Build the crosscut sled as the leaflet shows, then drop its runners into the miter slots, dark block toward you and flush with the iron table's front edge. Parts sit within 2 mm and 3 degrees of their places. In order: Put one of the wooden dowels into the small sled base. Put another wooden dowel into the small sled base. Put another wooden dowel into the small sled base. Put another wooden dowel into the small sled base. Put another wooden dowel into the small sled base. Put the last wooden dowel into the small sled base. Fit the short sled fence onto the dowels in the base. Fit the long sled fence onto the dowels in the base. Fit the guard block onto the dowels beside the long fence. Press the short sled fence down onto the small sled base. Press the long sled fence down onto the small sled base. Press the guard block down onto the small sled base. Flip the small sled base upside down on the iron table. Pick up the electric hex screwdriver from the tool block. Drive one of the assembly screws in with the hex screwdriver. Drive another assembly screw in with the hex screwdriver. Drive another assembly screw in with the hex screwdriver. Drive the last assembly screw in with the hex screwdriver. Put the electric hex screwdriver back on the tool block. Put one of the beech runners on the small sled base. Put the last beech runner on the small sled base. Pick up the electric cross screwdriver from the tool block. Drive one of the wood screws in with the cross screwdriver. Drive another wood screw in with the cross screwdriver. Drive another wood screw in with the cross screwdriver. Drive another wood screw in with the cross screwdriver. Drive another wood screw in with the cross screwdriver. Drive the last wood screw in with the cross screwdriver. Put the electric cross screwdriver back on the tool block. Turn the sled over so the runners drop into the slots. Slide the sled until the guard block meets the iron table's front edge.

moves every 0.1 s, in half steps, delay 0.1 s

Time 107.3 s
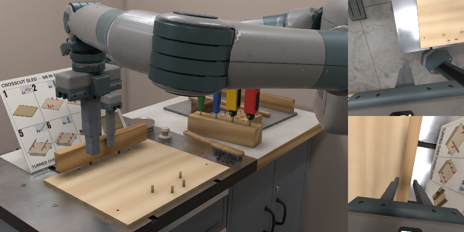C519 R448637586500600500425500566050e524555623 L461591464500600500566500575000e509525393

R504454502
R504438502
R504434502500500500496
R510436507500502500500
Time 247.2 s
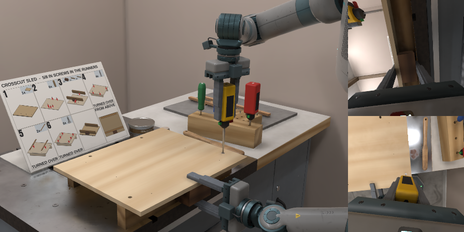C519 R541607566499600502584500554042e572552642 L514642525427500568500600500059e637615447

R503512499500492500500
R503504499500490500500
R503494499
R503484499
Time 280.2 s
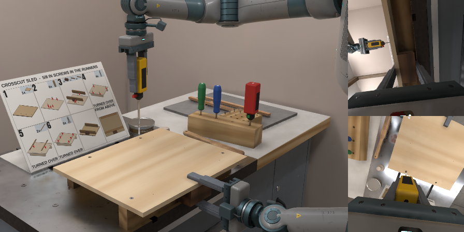C519 R475594596502600499451500413042e550535632 L514642525427500568500600500059e637615447

hold
hold
hold
hold
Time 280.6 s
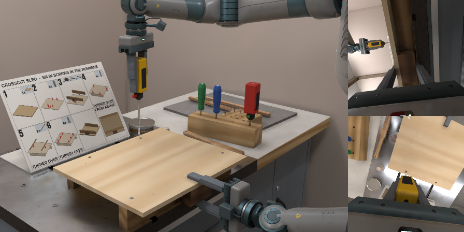C519 R475594596502600499451500413042e550535632 L514642525427500568500600500060e637615447

hold
R507500495
R510506494
R510512494
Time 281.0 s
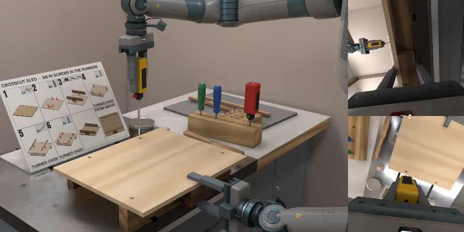C519 R475595595502600499451500413042e550535632 L514642525427500568500600500060e637615447

R507516495
R504522496
R504526497
R504526497
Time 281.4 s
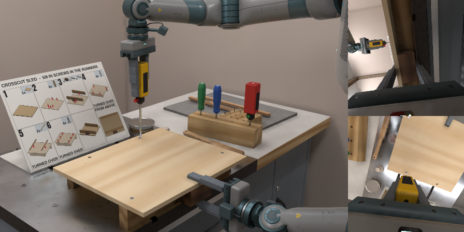C519 R476598595502600499451500413042e551537632 L514642525427500568500600500059e637615447

R502520496
R502512496
hold
R503512499
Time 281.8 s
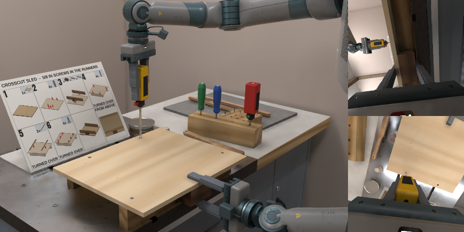C519 R476600595502600499451500413042e551538632 L514642525427500568500600500060e637615447

hold
hold
hold
hold
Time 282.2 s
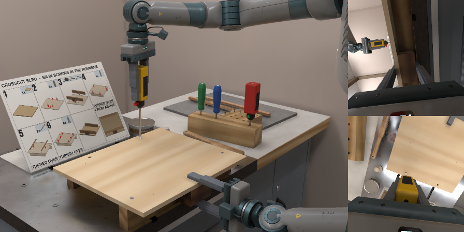C519 R476601595502600499452500413042e551538632 L514642525427500568500600500059e637615447

R504510497
R504510497
R504510497
R504512500
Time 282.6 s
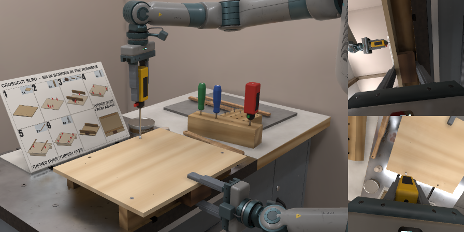C519 R476601595502600499452500412042e551538632 L514642525427500568500600500059e637615447

hold
R504512500
hold
R504512497
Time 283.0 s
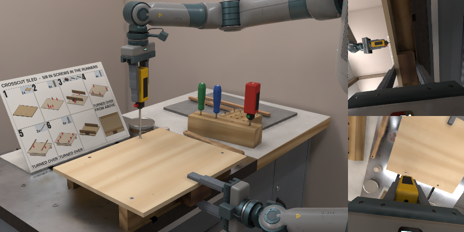C519 R476602595502600499452499412042e551539632 L514642525427500568500600500059e637615447

R504512497
R504512497
R504514500
hold
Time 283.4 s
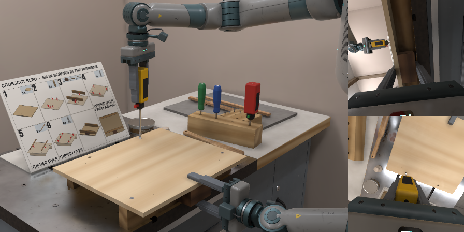C519 R476602595502600499452500412042e551539632 L514642525427500568500600500059e637615447

R504514500
hold
R504514497
R504516497
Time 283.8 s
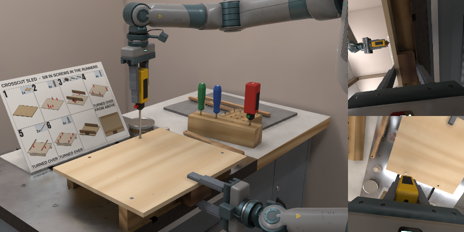C519 R476603595502600499452499412042e551539632 L514642525427500568500600500059e637615447

hold
R504516500
R504516500
R504516500
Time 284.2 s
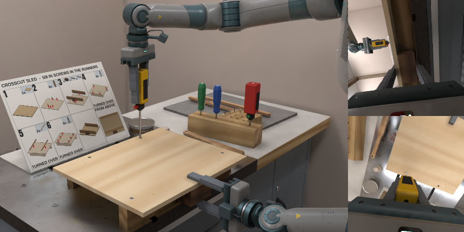C519 R476603595502600499453500412042e551539632 L514642525427500568500600500059e637615446

hold
R504518497
hold
R504518497
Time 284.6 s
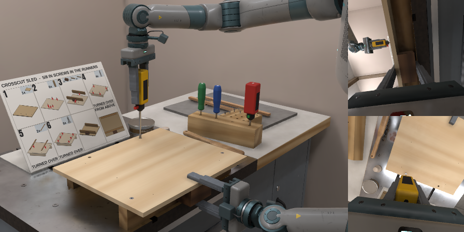C519 R476604595502600499453500412042e551539632 L514642525427500568500600500059e637615446

hold
R504518500
R504518500
R504518500
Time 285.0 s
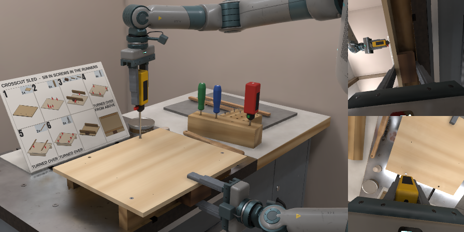C519 R476604595502600499453500412042e551540631 L514642525427500568500600500059e637615446

R504518500
R505518498
R504518497
R504518497
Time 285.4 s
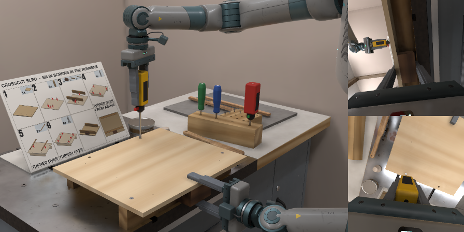C519 R476605595502600499453500412042e551540632 L514642525427500568500600500059e637615446

R503520499
hold
R504520500500506500500
hold
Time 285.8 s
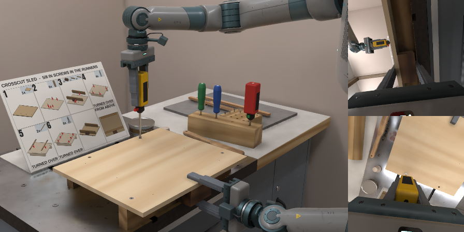C519 R476605595502600499453500412042e551540631 L514642525427500568500600500059e637615446

R504520500
hold
R503520499
hold
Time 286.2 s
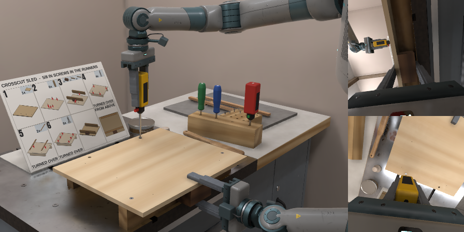C519 R476606595502600499454500411042e551540631 L514642525427500568500600500059e637615446

R504520497
hold
R504518500
hold
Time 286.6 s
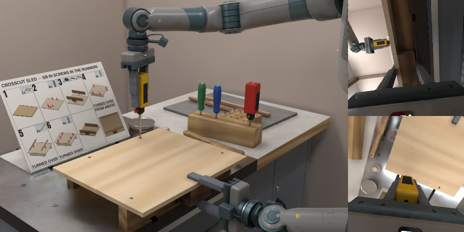C519 R476606595502600499455500411042e551541631 L514642525427500568500600500059e637615446

hold
hold
R504516500500536500500
R503516499500566500500
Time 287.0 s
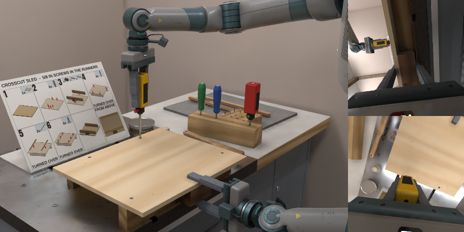C519 R476606595502600499454500411042e551541631 L514642525427500568500600500059e637615446

R504516500500604500500
R504516500500628500500
R504516500500644500500
R504516500500652500500
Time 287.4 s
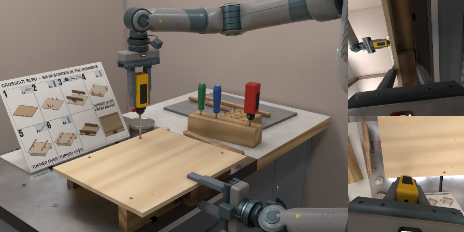C519 R476606595501600498415500447042e552542631 L514642525427500568500600500059e637615446

R504516500500654500500
R504516500500652500500
R504516500500650500500e509536491
R504516500498654499500
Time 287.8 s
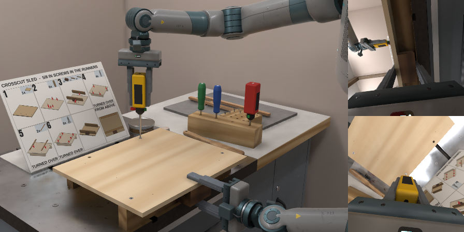C519 R476607595499600498404499527042e553545631 L514642525427500568500600500059e637615446

R504516500498654499500
R504514500498650499500
R505514498501650498500
R503514499499654497500
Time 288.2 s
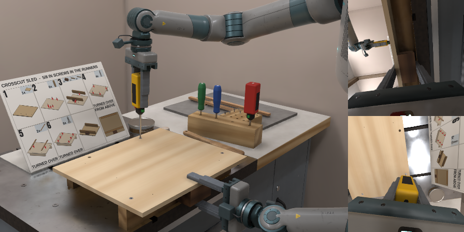C519 R476607595497600499456500590042e554550630 L514642525427500568500600500059e637615447

R503514499501654498500
R505514498500650500500
R505514498500644500500e500524487
R504514500500636500500e498516490
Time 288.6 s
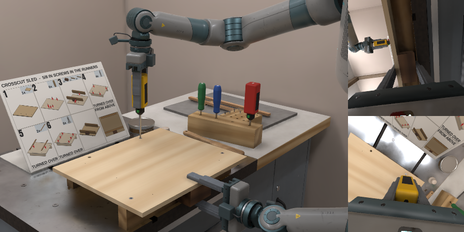C519 R476607595498600501537500593042e554553628 L514642525427500568500600500059e637615447

R504514500498612499500e496512489
R503514499498586499500
R504514500498558499500
hold
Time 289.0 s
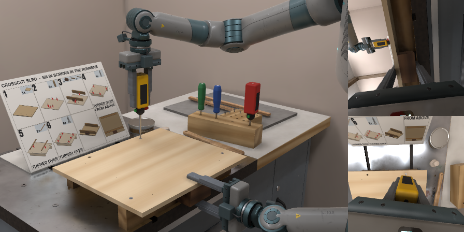C519 R476607595498600502580500560042e554555627 L514642525427500568500600500059e637614447

R503514499500526500500
hold
hold
hold
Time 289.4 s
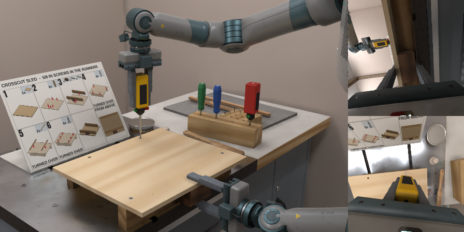C519 R476607595498600503583500555042e553555626 L514642525427500568500600500059e637614447

R504514500498504499500
R504512500498492499500
R504504500498490499500
R504496500
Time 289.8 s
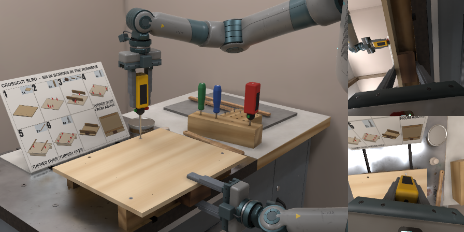C519 R476607595498600502582500557042e554555626 L514642525427500568500600500059e637614447

R503484499
R508470502500498500500e496474512
R528444516500488500500e512440542
R556426535502474501500e537424568
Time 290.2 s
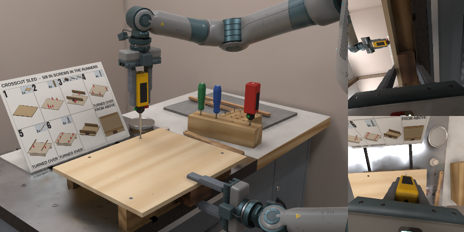C519 R476605595499600502580500560042e554554627 L514642525427500568500600500059e637614447

R588422557500460500500e568430583
R610428571498450499500
R619434580499444497500
R622436582499442497500
